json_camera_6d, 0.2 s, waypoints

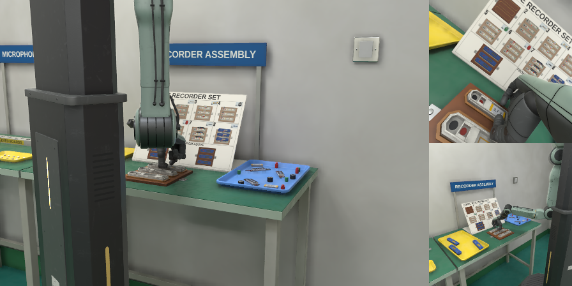R -163 87 1520, 0 97 23, 42 -21 88, 14, tips 22 33 129, 24 79 131, 8 52 86, -13 49 77. Base. Camera 399, 1 -98 -19
{"arm": {"position": [-0.163, 0.087, 1.520], "rotation": [-0.907, -0.093, 0.411, 0.421, -0.209, 0.882], "gripper": 0.014, "thumb": [0.022, 0.033, 0.129], "index": [0.024, 0.079, 0.131], "middle": [0.008, 0.052, 0.086], "ring": [-0.013, 0.049, 0.077]}, "base": [0.000, 0.000, 0.000]}

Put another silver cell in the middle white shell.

{"arm": {"position": [-0.163, 0.085, 1.520], "rotation": [-0.912, -0.090, 0.401, 0.411, -0.205, 0.888], "gripper": 0.012, "thumb": [0.022, 0.035, 0.129], "index": [0.023, 0.078, 0.131], "middle": [0.008, 0.053, 0.088], "ring": [-0.013, 0.049, 0.078]}, "base": [0.000, 0.000, 0.000]}
